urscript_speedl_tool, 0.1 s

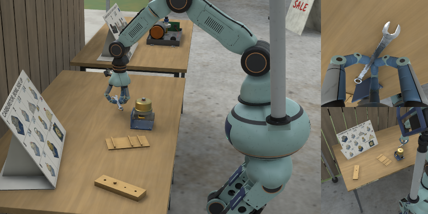R -151 808 1975, 0 100 1, 96 -1 27, 8, tips 0 -20 133, 7 5 133, -7 4 133. Base. Camera 852, 1 38 92, 100 -4 0

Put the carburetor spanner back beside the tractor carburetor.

speedl(in_tool([0.026, 0.098, -0.069, 0.02, 0.01, -0.69]), a=5)
rq_move(255)
set_thumb([0.000, 0.000, 0.000])
set_index([0.000, 0.000, 0.000])
set_middle([0.000, 0.000, 0.000])
set_base([0.000, 0.000, 0.00])
